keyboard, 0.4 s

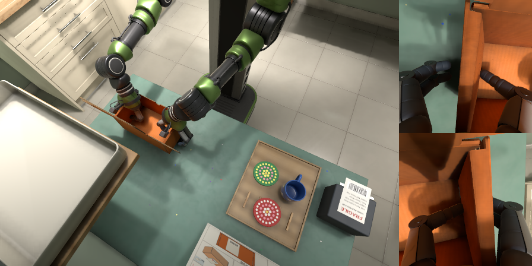R -326 732 397, -30 94 -15, -83 -18 53, 3, tips 0 -9 127, 12 11 129, -12 11 128. L -133 724 295, -13 96 -24, -87 0 50, 48, tips 0 33 134, 12 -32 136, -12 -32 135. Base. Camera 753, -5 91 40, 100 5 0

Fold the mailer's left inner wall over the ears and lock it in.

R> x3 L> x8 thumb 0 -3 -2 index 0 3 -1 middle 0 4 -2
